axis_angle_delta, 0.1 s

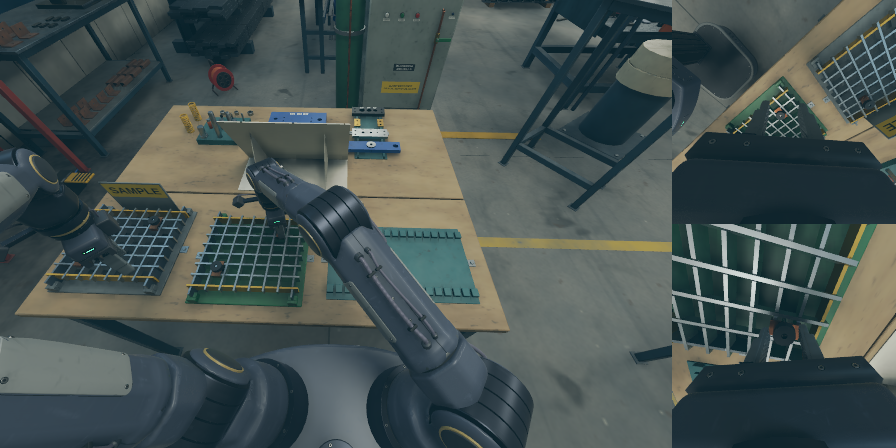R 516 191 63, 0 0 -100, 95 30 0, 41. L 290 444 258, 0 0 -100, 71 70 0, 41. Base. Camera 46 5 724, 60 2 -80, 3 -100 0

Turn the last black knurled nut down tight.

right position: 0.0 0.0 0.0; rotation: 0.00 0.00 1.00 26.6
left position: 0.0 0.0 0.0; rotation: 1.00 0.03 0.05 0.1
base: 0.0 0.0 0.0
